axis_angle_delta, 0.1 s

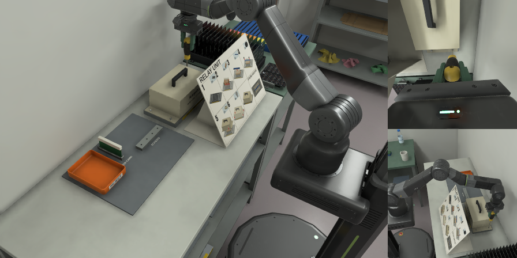R 728 -259 199, 0 0 -100, 100 3 0, 31. Base. Camera 74 901 934, 34 -66 -68, -87 -50 5

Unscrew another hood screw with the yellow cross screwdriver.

position: 0.1 0.0 0.0; rotation: 0.00 0.00 -1.00 26.5; gripper: 2.2
base: 0.0 0.0 0.0
